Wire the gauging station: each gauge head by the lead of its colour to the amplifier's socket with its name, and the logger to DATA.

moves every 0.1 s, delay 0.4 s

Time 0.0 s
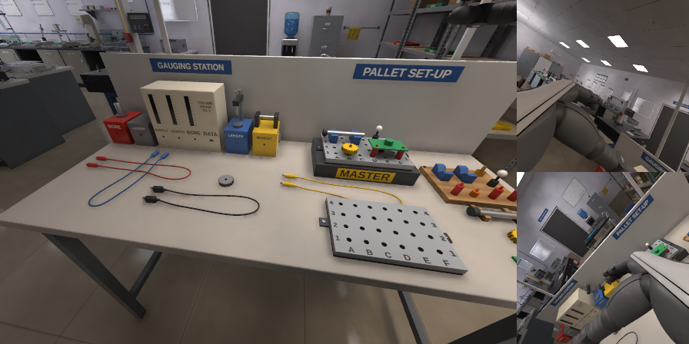C538 R539490298415507553552527581096t515488623i521606624m504606625e614534248 L408481286523515596588538473096t515512623i521394624m504394625e369535224 E521537

hold
R500498499 L500498499
R499493499e500492495 L499493498e499493498
R499485498e500485492 L499487498e497486497
R499479497501500500500e500479489 L499481498e496478496
R500476498e499476490 L500475498501500500500e497473495
R500474500e497475492 L499472495e497473494
R500476500e497477493 L497474491502500499500e497478493
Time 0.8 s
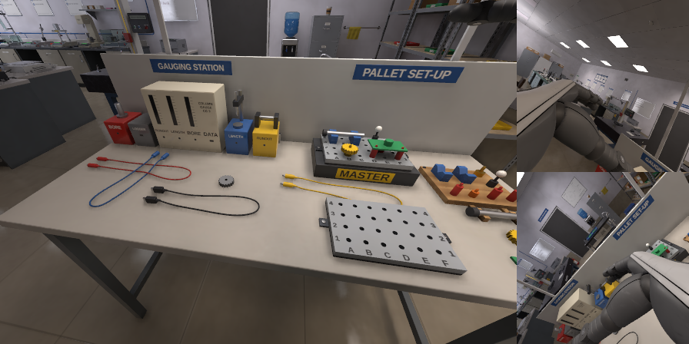C538 R539490298415507553552527581096t515488623i521606624m504606625e614534248 L408480286523515596588538473096t515512623i521394624m504394625e369535223 E521537

R500480500e498481492 L495478490e497483493
R500481500e498481492 L495479490502500499500e497484493
R500479500e498480492 L496477489502500499500e497483493
R500480500e498480493 L496478489502500499500e497483494
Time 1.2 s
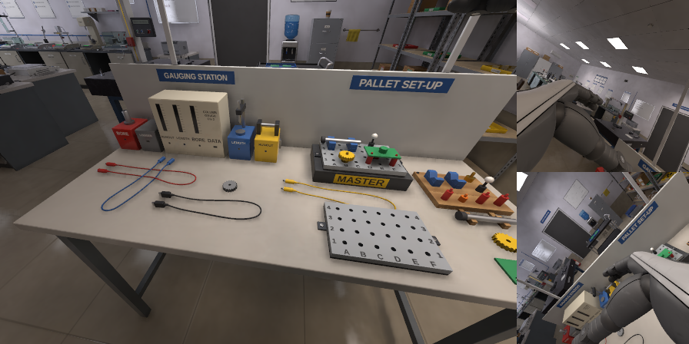C538 R540488302415507553552526581096t515488623i521606624m504606625e615533249 L409479288523514596588538473096t515512623i521394624m504394625e369534226 E521537

R500482500e498482494 L496479490502500499500e497484494
R500481501e498481494 L496479490502500499500e497484494
R500481501e498481494 L496479490502500499500e497484494
R501481500e498482494 L497480490502500500500e497484494
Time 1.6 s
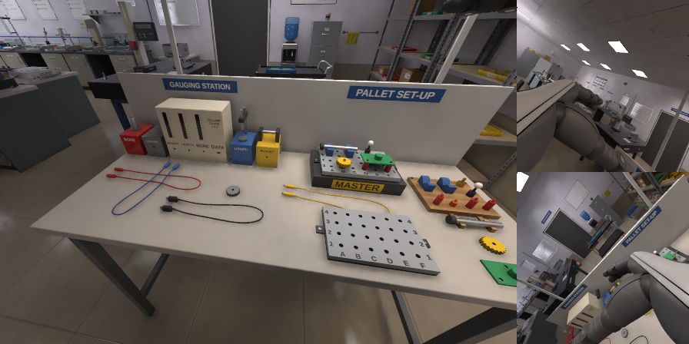C538 R542488305415507553552526581096t515488623i521606624m504606625e616533249 L409478288523511597589537474096t515512623i521394624m504394625e369534226 E521537

R501480501e498480494 L497477490502500500500e497482494
R500480501e498479494 L496477491502500499500e498481494
R500481501e498480494 L496478491502500499500e498482494
R501482501e499480494 L497480492e497483495
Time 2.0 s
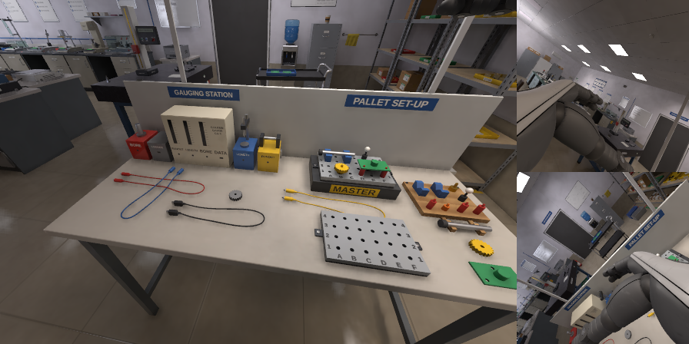C538 R543488309415507553552526581096t515488623i521606624m504606625e616534250 L408477286524508597590537475096t515512623i521394624m504394625e370537227 E521537

R501485501499500500500e499483493 L498484494501500500500e497485497
R501492502e500489495 L499490497e498490498
Le498497500
hold
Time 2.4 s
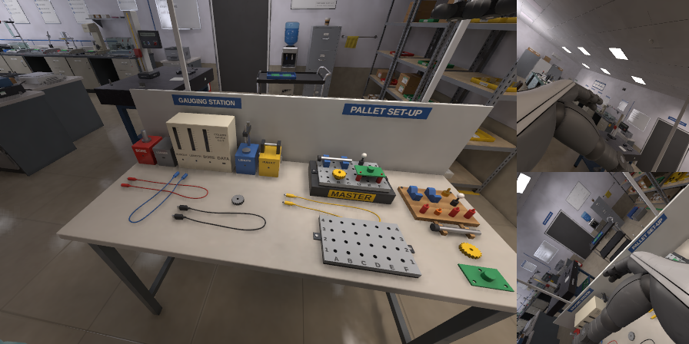C538 R544489313415507553552526581096t515488623i521606624m504606625e617535250 L408477286524505597590537476096t515512623i521394624m504394625e370539228 E521537

L500500500
R500499500
hold
hold
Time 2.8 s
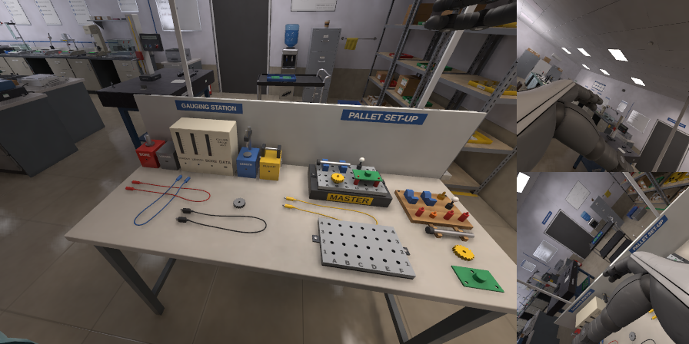C538 R545492315415507552552527581096t515488623i521606624m504606625e617535250 L408479286524504597590537476096t515512623i521394624m504394625e370539229 E521537

R500500500i499500500m500495500
Ri497500500m500471496
Ri495500500m501447477
Rm502448460
Ri497500500m502470456
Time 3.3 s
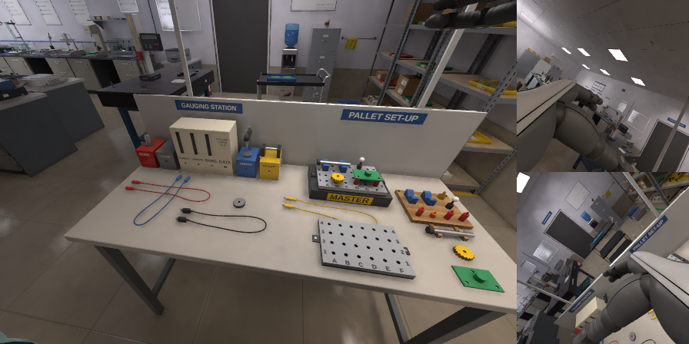C538 R545491315415507553552527581096t515488623i521606624m504606625e617535250 L408479286524504597590537476096t515512623i521394624m504394625e370539229 E521537

Rm501490472
Rm500499489
Rm500499497
hold
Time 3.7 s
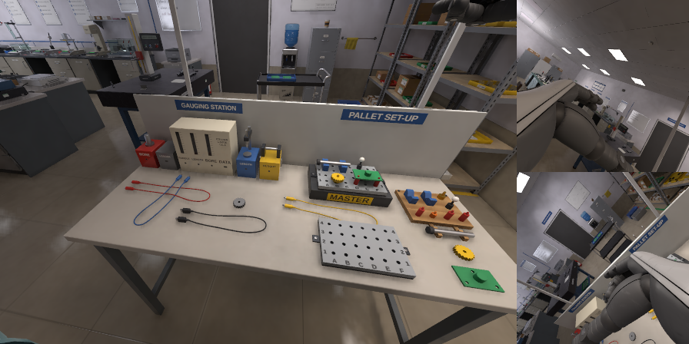C538 R545491315415507553552527581076t515488623i517604624m505554603e617535250 L408479286524504597590537476096t515512623i521394624m504394625e370539228 E521537

B500503501
B501509502
B502517503
B503524504
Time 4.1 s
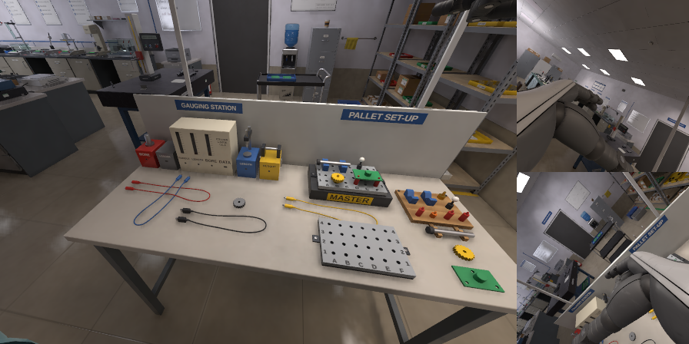C538 R545491315415507553552527581072t515488623i515605624m506544575e617535250 L408479286524504597590537476096t515512623i521394624m504394625e370539228 E521537

B503531506
B504537507
B505543508
B505548509
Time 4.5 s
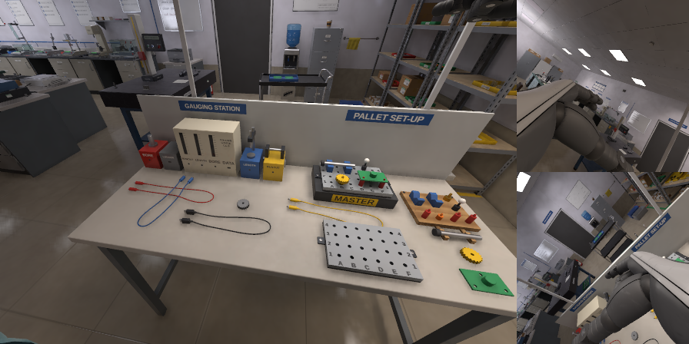C538 R545491315415507552552527581071t515488623i515605624m506543575e618535249 L408478286524504597590537476096t515512623i521394624m504394625e370539228 E521537

B505553510
B506558511
B507562512
B507565512
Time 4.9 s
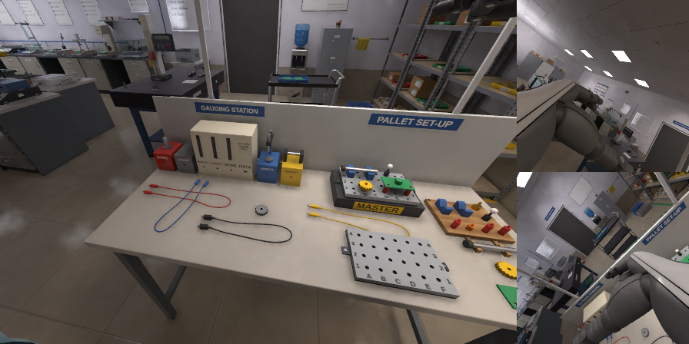C538 R545491315415507553552527581071t515488623i515605624m506543575e620535248 L408478286524504597590537476096t515512623i521394624m504394625e372539228 E521537

B507568512
B507570513
B507571514
B507571514
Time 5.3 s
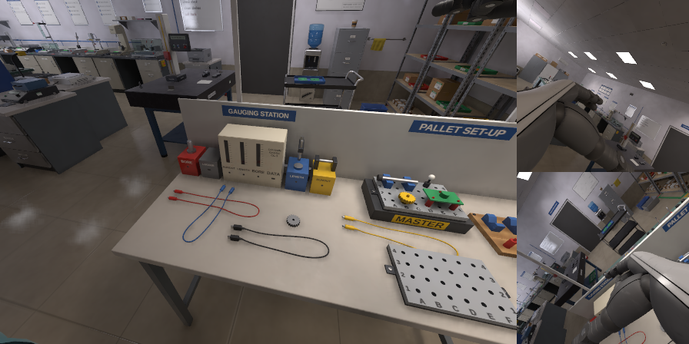C538 R545491315415507552552527581071t515488623i515605624m506543575e621535248 L408478286524504597590537476096t515512623i521394624m504394625e373539227 E521537

B507571513
B507571513
B507569513
B507566513
